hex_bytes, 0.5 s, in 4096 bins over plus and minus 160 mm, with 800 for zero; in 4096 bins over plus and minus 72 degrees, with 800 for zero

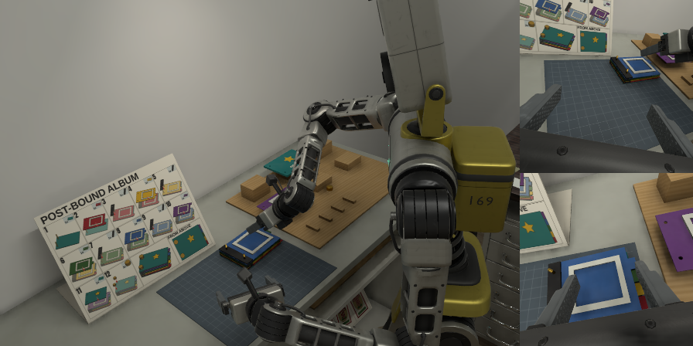R -71 890 1213, -54 69 49, 67 0 74, 72. L -105 847 900, -33 37 87, 94 0 35, 110. Base. Camera 973, -4 51 86, 100 8 0

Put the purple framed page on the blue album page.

961D6A8D87F5838812237800800800800800800000800800800
